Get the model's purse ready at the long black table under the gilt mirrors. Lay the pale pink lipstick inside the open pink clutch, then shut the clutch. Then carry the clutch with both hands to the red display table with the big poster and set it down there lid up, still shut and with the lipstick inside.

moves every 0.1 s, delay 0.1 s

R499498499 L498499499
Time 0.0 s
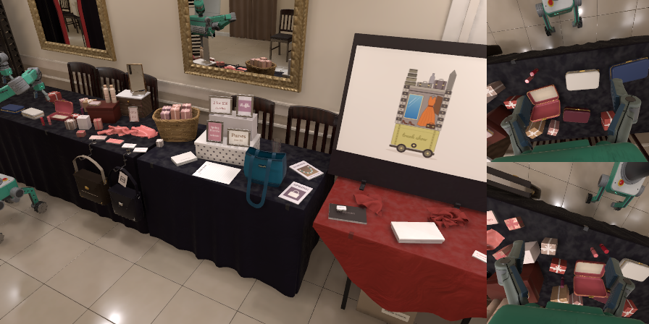C532 R106759924500600500408500540116e120701840 L018746979500600500408500540116e000692977

B502496498
B507484493
B514470488
B519458484
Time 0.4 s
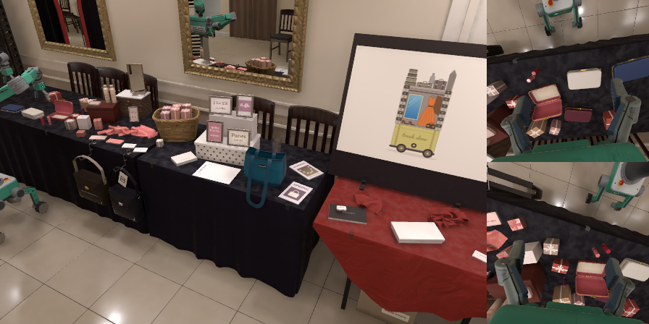C532 R115758921501600500409501542116e127701837 L027746979501600500409501542116e000692978

B521452481
B521454481
B518462484
L494497501 B513474488
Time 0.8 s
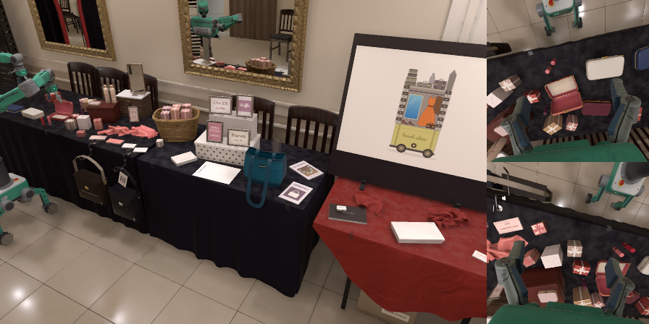C532 R143760912499600500412499547116e147702828 L059746973499600500412499547116e000692978

B506490494
R487493504
hold
hold
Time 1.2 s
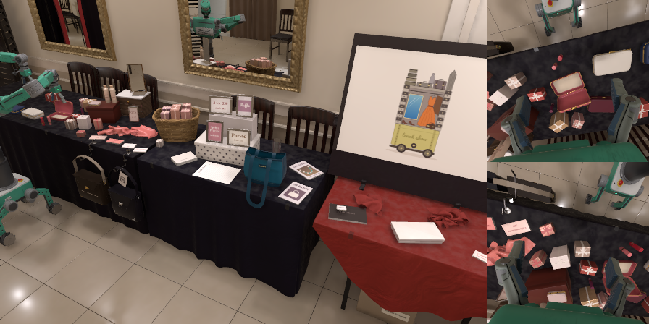C532 R141758912500600500412500548116e148700829 L057746974500600500412500548116e000692981

hold
hold
hold
hold
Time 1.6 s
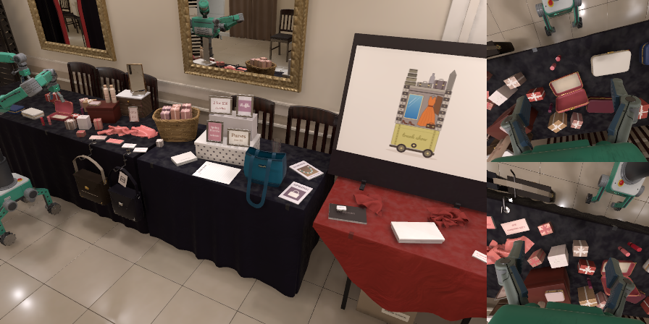C532 R142759912500600500412500548116e149701827 L059746974500600500412500548116e000692979

hold
hold
R482508512503505496493 L496499500 B500500500
R468518523505510493486
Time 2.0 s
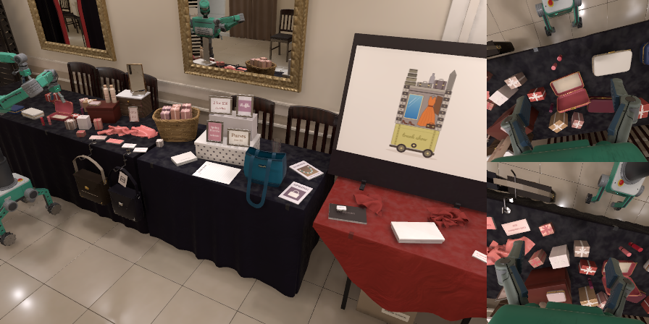C532 R138762915503600503415502552116e149700829 L059746973500600500412500548116e000692979

R464522527506511492500
R464522528507511492478e491482538
R463522527507511492500e488484544 L499498500
R463522527507511492491e484483549
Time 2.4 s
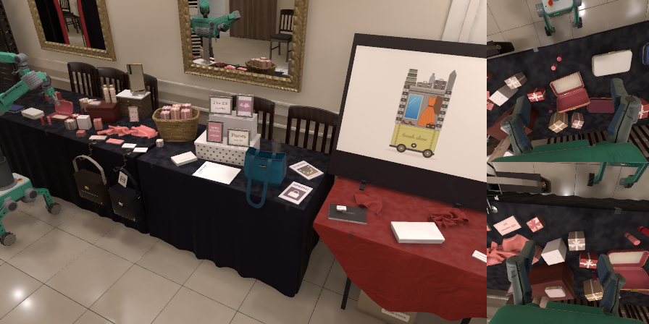C532 R125771926515598509424506565094e144691846 L059746974500600500412500548116e000692979

R463522527508512492500e479484554
R463522527508512492492e474487557
R463522527507511493500e469491560
R463522527507511493493e465496561
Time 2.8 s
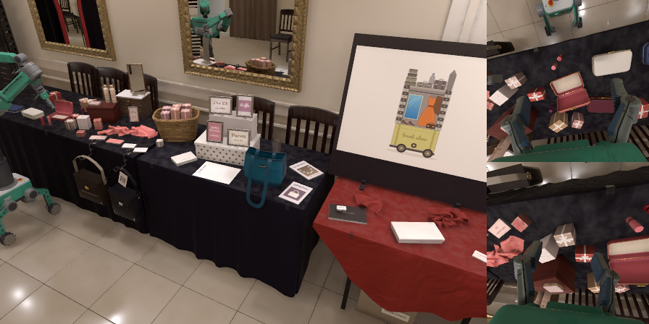C532 R110781938530595514438508578080e132684871 L059746974500600500412500548116e000692979

R464522528507511492500e461502561
R464522527507511492492e458507559
R463522527507511492500e456512556
R463522527507511492493e454517552
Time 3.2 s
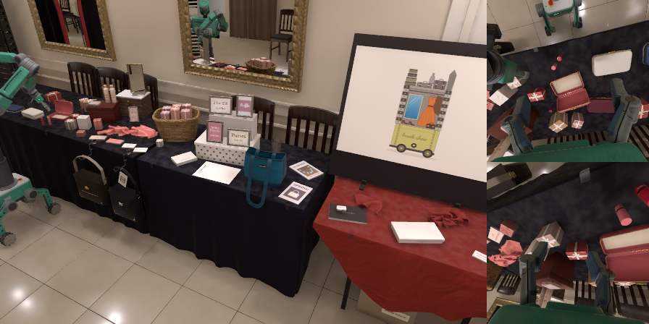C532 R093793952546588516455507589062e114686897 L059746974500600500412500548116e000692979

R463522526507511492500e452522548
R464522526507511492492e452525542
R467520524507510493500e454527536
R470518522506509493500e459527529
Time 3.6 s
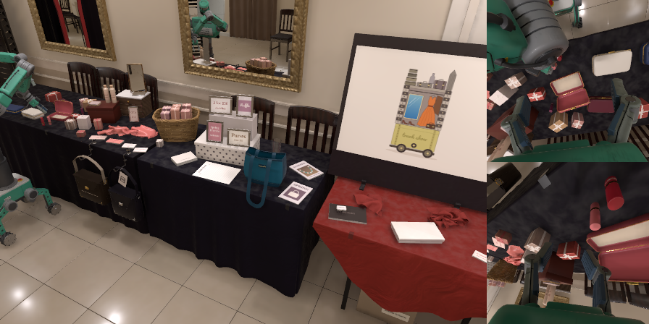C532 R080802962557581516469503595051e093696916 L059746974500600500412500548116e000692979

R478512516505506495500
R485508509503504497500
R493503504
hold
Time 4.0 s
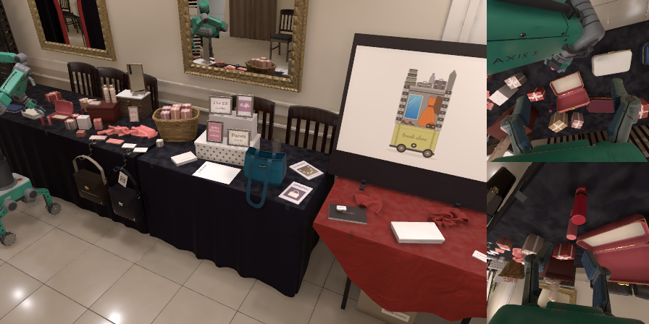C532 R073806968563577515477501597051e083702922 L058746974500600500412500548116e000692979

hold
R501498498
R502501499
R506515502501500500500
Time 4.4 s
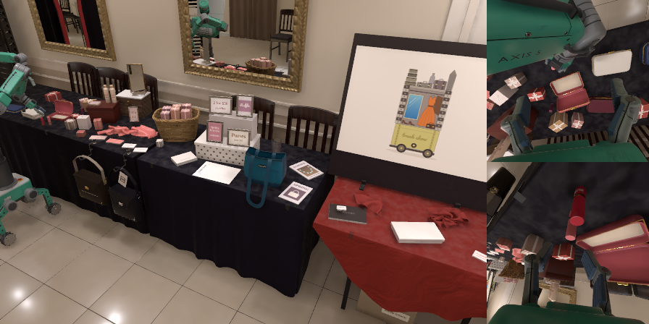C532 R073807968562577515476500597051e083703922 L059746974500600500412500548116e000692979

R511529504e503525510
R512531504e505528510
R510526503e510526507
R506517500e512521504
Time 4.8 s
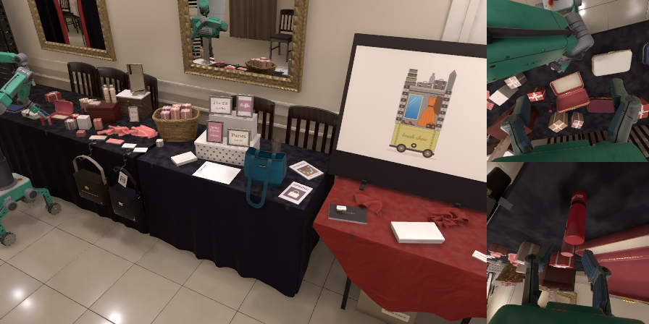C532 R077819970562577515476500597051e085713925 L059746974500600500412500548116e000692979

R504509499e511515502
Re506508501
hold
R500499499
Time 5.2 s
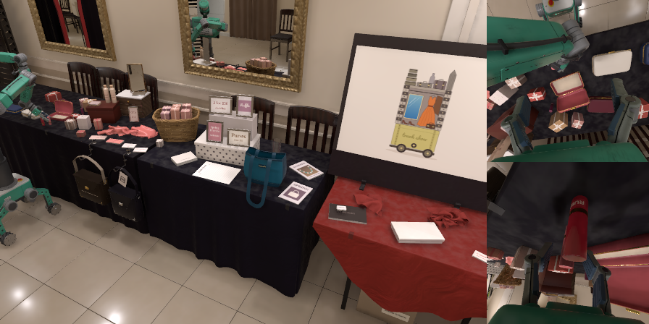C532 R079822970562577516476500597051e088716926 L059746974500600500412500548116e000692979

R500499499500500500460
R500498499500500500460
R500498499500500500460
hold
R500499499500500500474
hold
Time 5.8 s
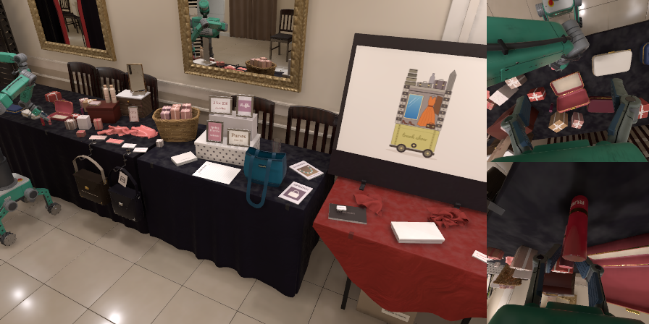C532 R079822970562577515476500597022e088716926 L059746974500600500412500548116e000692979

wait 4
R500498498
hold
hold
R500498499
hold
R500496499
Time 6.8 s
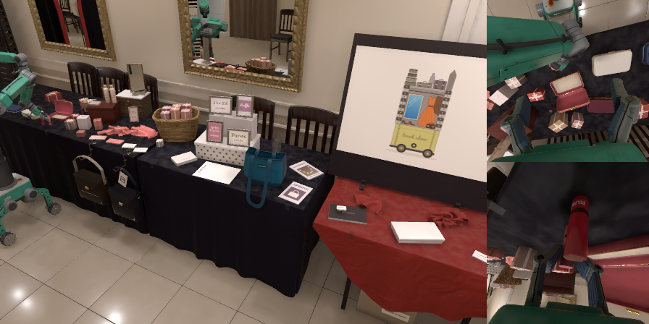C532 R079822970562577515476500597022e088716926 L059746974500600500412500548116e000692979

R500486499501501503500
R499474499501502506500 L499499500500499500500
R499468500500503511500e525480486 L499501503499497499500
R499470500500504514500e532484484 L498504507499494497493
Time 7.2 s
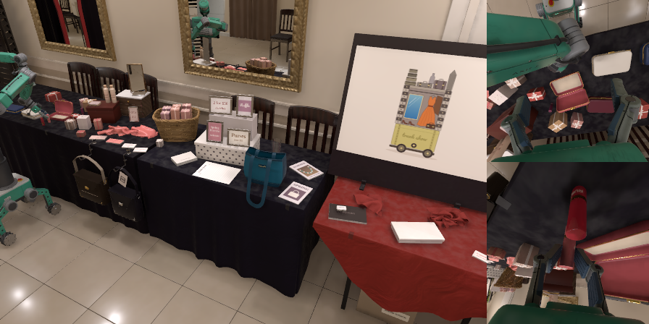C532 R078813970555582515479497598022e093709922 L058746975500600499411501546116e000693979

R501477503500504516500 L497508513498489496500
R502484506500505517500 L495510517497486494488
R503493509501505518500 L494511520497485493500
R503501511501505517500 L494511521497484493495
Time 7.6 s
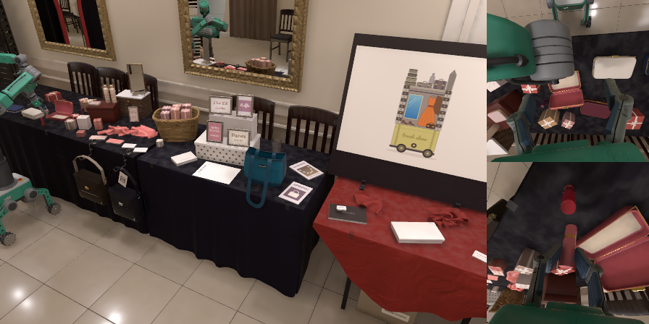C532 R079807973531594512489491599022e107706915 L056752983510599496404511525101e000695984

R504504513501505517500 L495511521497484493500
R505505514501504518500e529524492 L495511520497484493494
R505505513501504518500e528527492 L494511521497484494500
R505505512501505517500e523526493 L494511521497484494495
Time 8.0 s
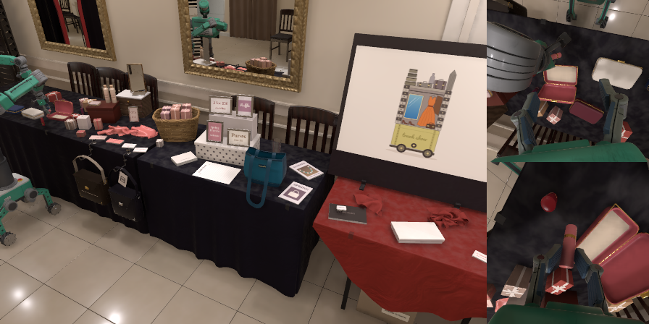C532 R081809979509599511497489599022e119715911 L055757992520598495402520503093e000699988

R505504513501505517500e520526493 L494511520497484493500
R504504514501505517500e518528493 L494511520497483493495
R504505513501505517500 L497512520497484493500
R505505513501504518500 L500513519497484493495
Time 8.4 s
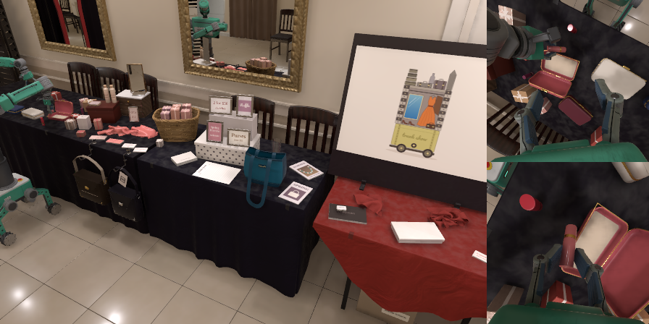C532 R083812985484598513508488599022e127726908 L053763999531595496407529478084e000703991

R505504513501504518500 L505516518497484493500
R504504513501505517500 L510517516497484493494
R504504513501505517500 L513519515497484493500
R504504513501505517500 L514520514497483493495
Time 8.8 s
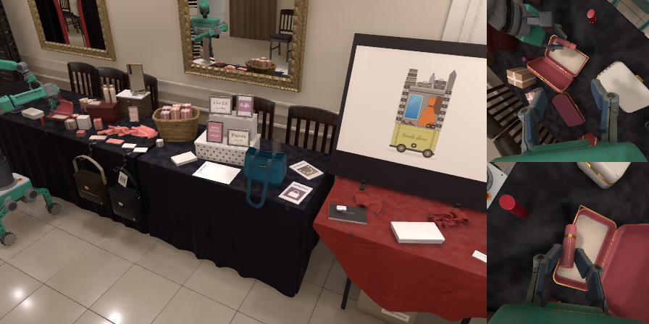C532 R086814992457589516518491598022e131738906 L058772999542591501421537451070e000708993

R505504513501505517500 L515519514497483493500
R505504513501505517500 L515519514498484493495
R505504513501505517500 L515519514498484493500
R504503513501505517500e490534502 L514520514497484493495
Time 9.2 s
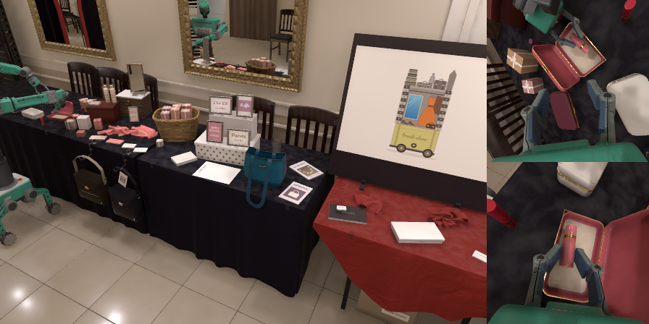C532 R088817999437575521527496596022e131751905 L065781999550586508440541432060e000712994

R503503511501504515500 L514519514497484493500
R502503508501503511500 L514519514497484493494
R501500504501503507500 L514518513498485493500
R500498501 L512516512498486494500
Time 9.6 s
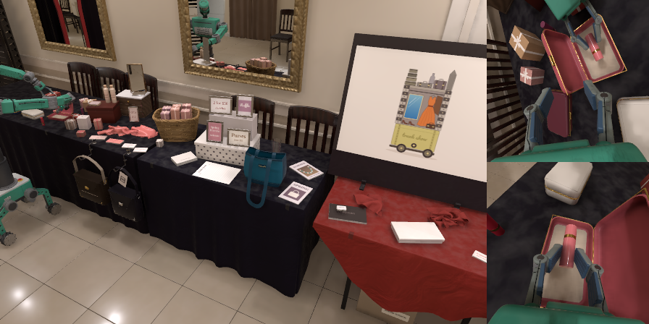C532 R089818999428565525532499595022e128760906 L071789999555582515459542419053e000717994

R500498500500500501500 L509512508498489496500e516506497
L505507505499493497500
R498499498500500500500 L502501502
hold
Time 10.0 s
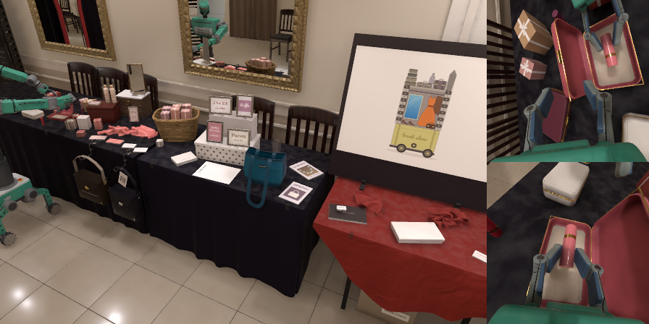C532 R089818999427564525532500595022e127760906 L074794999556580520470542414053e000717993

hold
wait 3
R498497499 L499498498
L498497498
L498497498
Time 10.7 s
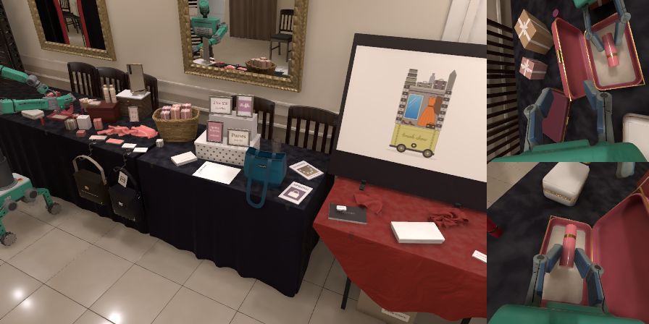C532 R089818999427564525532500595022e127760906 L074794999556580520470542414053e000717993

hold
hold
R498513498
R498527498
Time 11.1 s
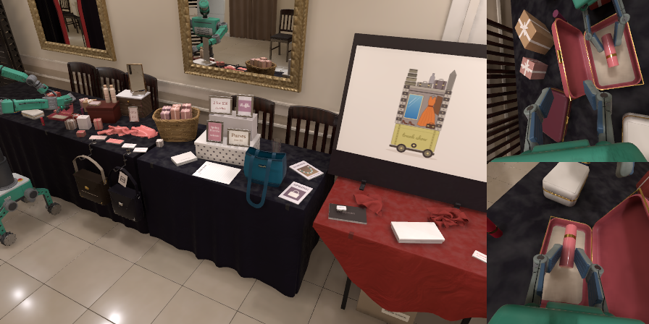C532 R089820999427564525532500595022e126761907 L074793999556580520470542414053e000717993

R498528499
R500520500
R499512499
R499507498500501500513
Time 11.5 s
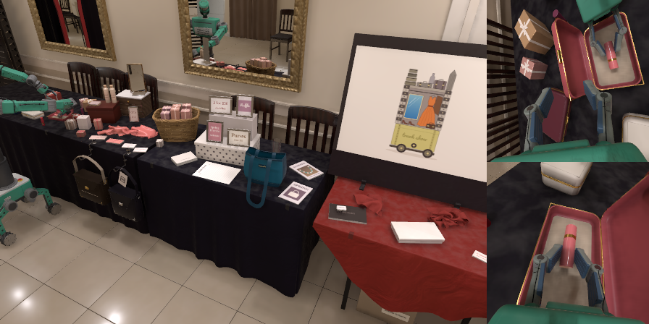C532 R089830999427564525532500595022e122767909 L074793999556580520470542414053e000717993

hold
hold
L499499499500499500500
hold
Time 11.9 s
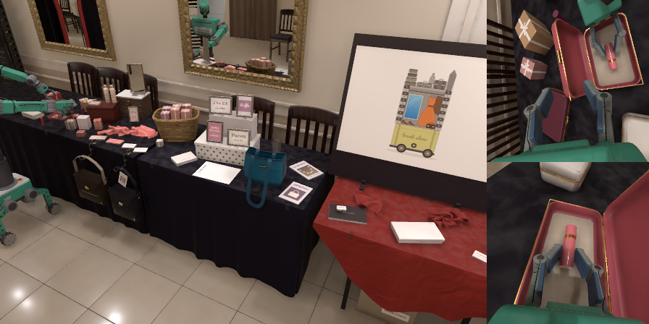C532 R089831999427564525533500595024e122767909 L073793999556580520470542414053e000717993

hold
hold
hold
R505487496500500498500 L508502497
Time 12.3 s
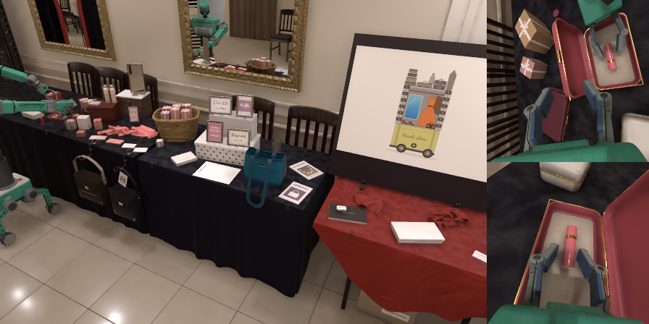C532 R089831999427564525533500595034e121767909 L073793999556580520471542414053e000717993

R512475494499500496500e513486495 L516507496
R519473492498500492503 L516511498
R523482490496499487504 L511515502
R526487491495500484500 L505519506
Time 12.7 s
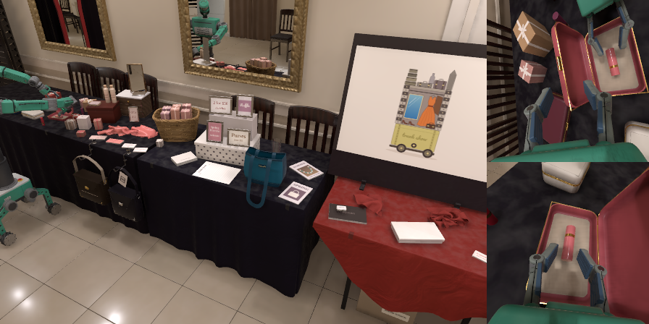C532 R095823999433571524532499595035e129758905 L079798999556580520471542414053e000722992

R527489491494500483506 L502521507
R527489490494500482500 L501520506
R527489490494500482500 L499517502
R527490490494500482500e497482506 L495509491
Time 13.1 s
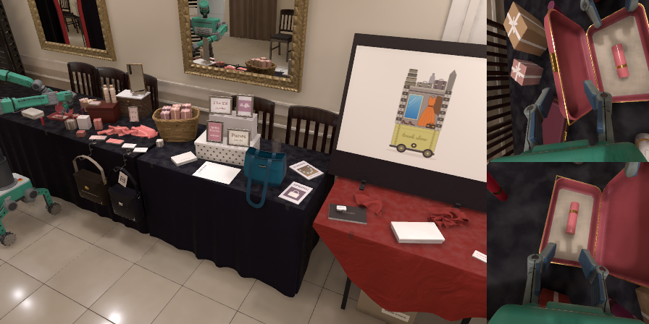C532 R109819996457589516533499595041e132746905 L081808999556580520471542414053e000730992

R524490491494499484500e495487505 L492501480
R517492493496500488500 L490497471
R509495496498500493503 L489497466
R503498498 L489500465502500500500
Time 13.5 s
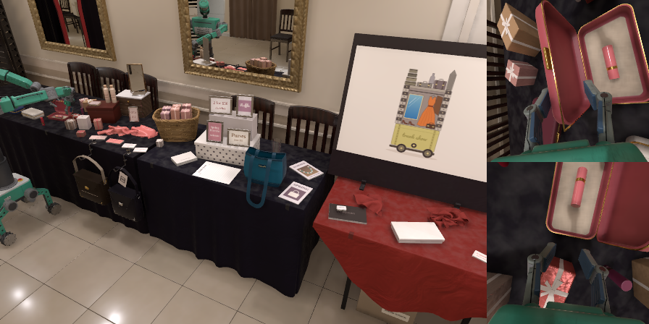C532 R117816993473596510532499595041e132740905 L077808999556580521471542414053e000720991

R500498499 L488503467504500499500
L489509471505500499500e496502502
L490515476506500498500
L491518482507500497500
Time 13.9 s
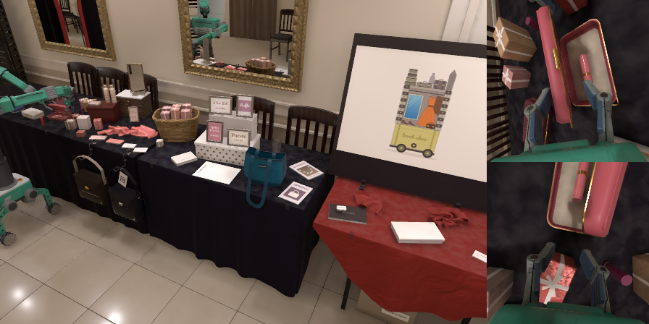C532 R118816993473596510532499595044e131740905 L074811999558578526472548417053e000719991

L494518484507500497500
L494516485506500498500
L493512485
L490503489498500502500
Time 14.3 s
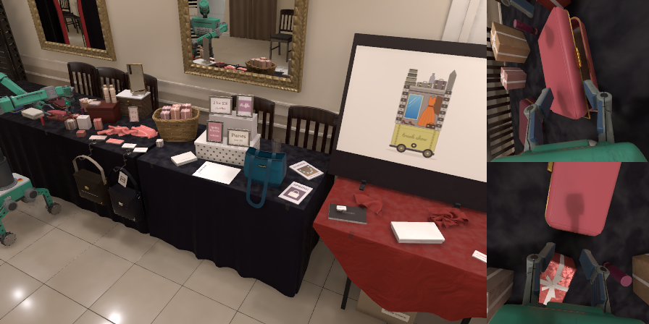C532 R118816993473596510532499595044e131740906 L071820998560573533474557422053e000730994

L484492495492499506500
L482487501489499508497
L484490506488499509500
L487493511488498509495e511472488
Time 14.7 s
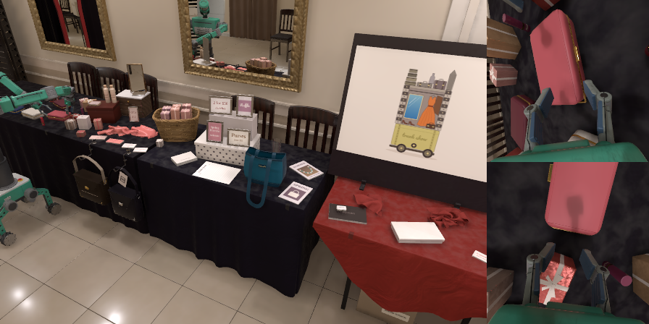C532 R118816993473596510532499595044e131740906 L064817998551583523469542415050e000717991

L490496515488498509500e502493497
L491501516488499509500
L491504517487498509500
R498499499 L490506519486498510500
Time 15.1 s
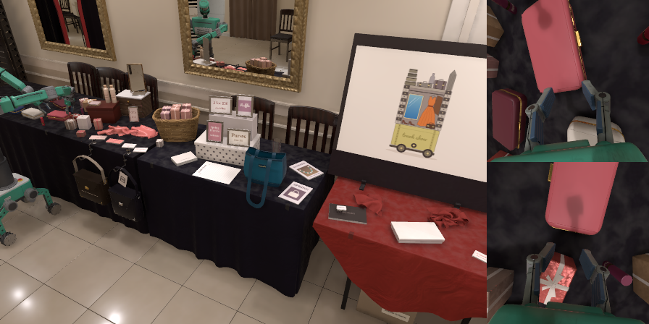C532 R118816993473596510532499595044e131740905 L061817999540591510468525409048e000719993

R497501500 L490506519486499510496
R495503500 L491505516488499508500
R494504500 L494503510492499506500
R493505500 L497500504496500503500
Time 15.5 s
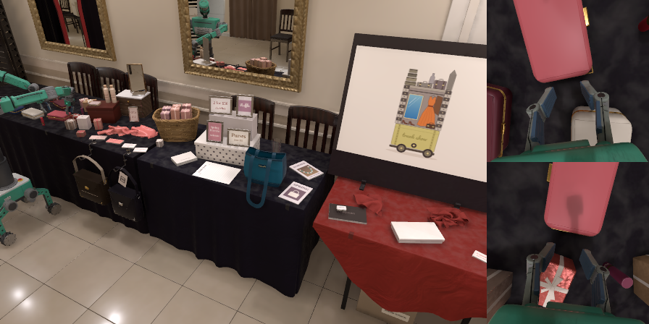C532 R117818993473596510532499595044e131741906 L058820999528596493468502405044e000731995

R494504500
R495503500
R497501500
hold
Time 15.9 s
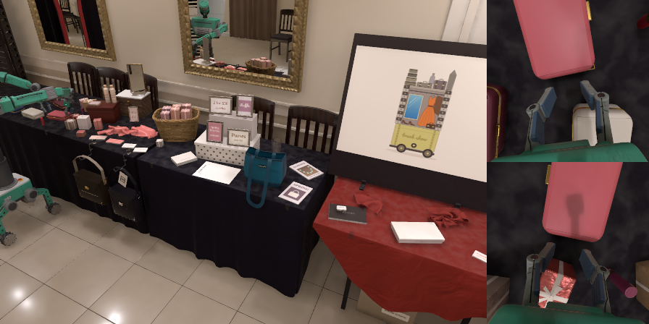C532 R114820994473596510532499595044e130742907 L057820999526596491468500405044e000731995

hold
R497510500 L500511499
R496522501 L500523498500499500500
R495527501 L502528497
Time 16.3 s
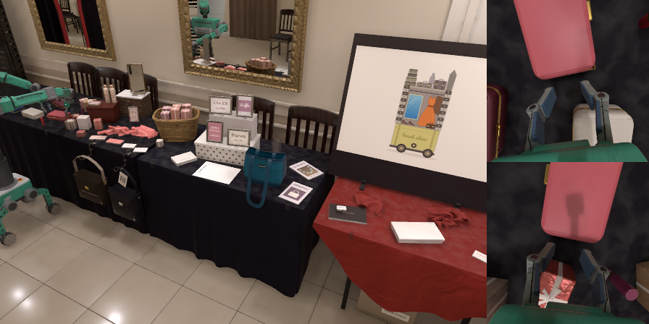C532 R114825994473596509532500595044e128745908 L058825999526596491468500405044e000735995

R494521502 L504522498
R492512501 L505513496
R490504501 L506505496
R491501501 L506500497
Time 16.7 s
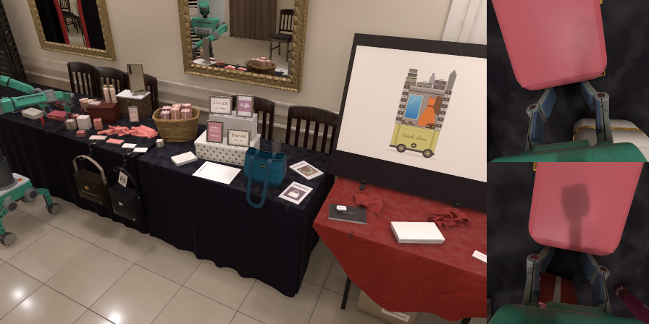C532 R112832996473596510532499595044e125749910 L060832999526596491468500405044e000740994

R490501501500499500500 L507499497
hold
hold
hold
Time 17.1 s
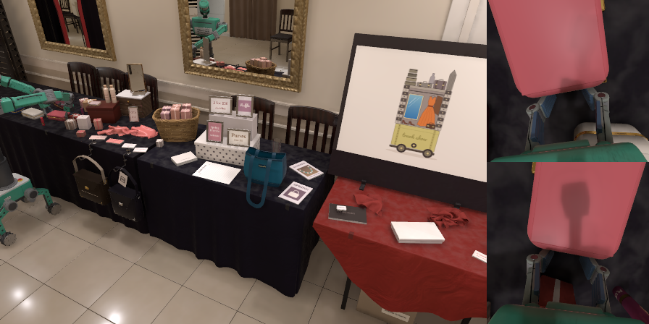C532 R111832996474596509532499595044e124749911 L061832999525596491468500405044e000741993

hold
R494492499 L502491498
R494483499e500496500 L501483497
R494474498e503492498 L501473496
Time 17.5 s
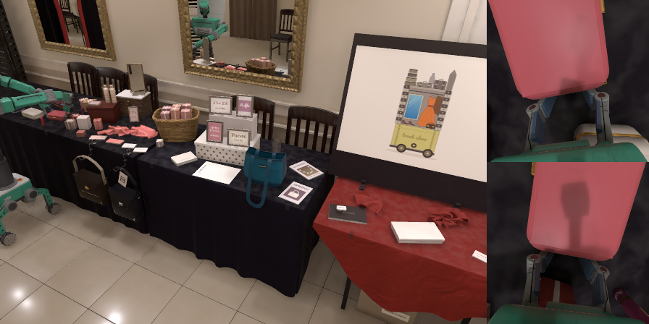C532 R110830996474596509532499595044e125747910 L061830999525596491468499405044e000739993

R493468496 L500468495
R492464495 L500464494
R491463494 L499462494
R489463491500500501500 L496462491
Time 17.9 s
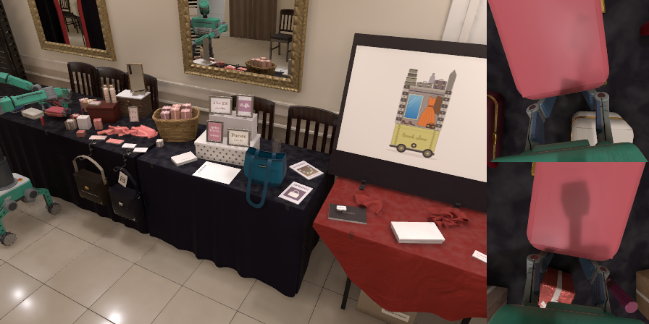C532 R109818995474596510532499595044e129738908 L060818999525596491468500405044e000729994

R485464486500501501500e508481491 L493463486500501499500e490474499
R481467480500501501500e511480487 L489466481500502499500e487475499
R477469475500502501500e511479485 L486469477500502499500e484478500
R474471472500502501500e511478484 L484470475499502499500e482479499
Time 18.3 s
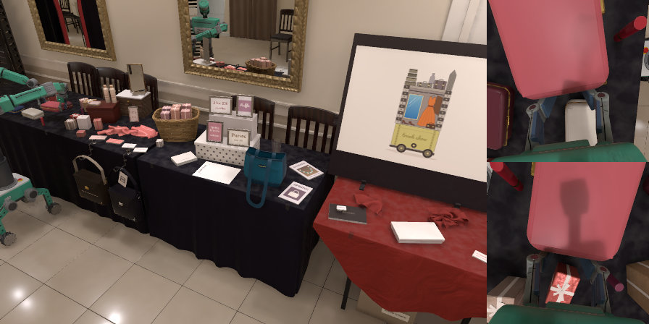C532 R104805988475596510534499594044e135727900 L056805999525596491466500406044e000717994

R473471470500502501500e509478484 L483471473499503499500
R473472469499502501500e507478484 L483471472499503499500
R473472469499502501500e506480485 L482471472499503499500
R473472469500502501500e505481485 L482471473500503499500
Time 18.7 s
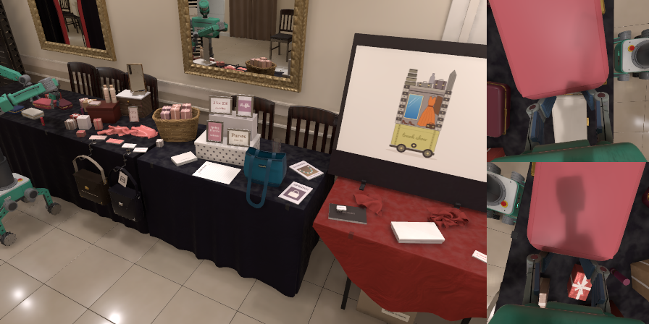C532 R094792974475596511539499592044e139717892 L046792993525596490461500408044e000707993

R473472470500502501500e503481486 L482472473500503499500
R473472470500502501500e501481487 L482472473499503500500
R473472470500502501500e500481487 L483471473499503500500
R473472469499502500500e500482487 L483472472499503499500
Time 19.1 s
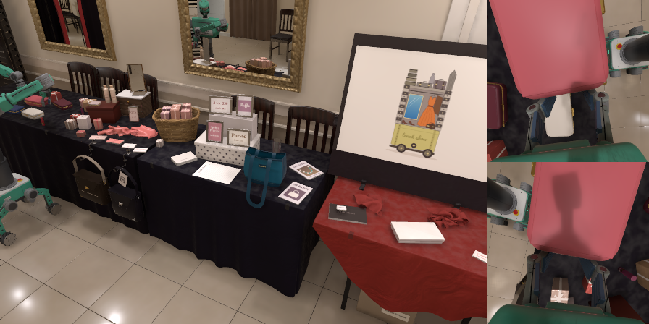C532 R084781961475596513543499590044e141707884 L037781983524596489457500410044e000698990

R473473470500502500500 L483472473499503499500
R475475473500502501500 L484474475
R479478476500501501500 L487477478499502499500
R483483482500501501500e499492494 L491483483
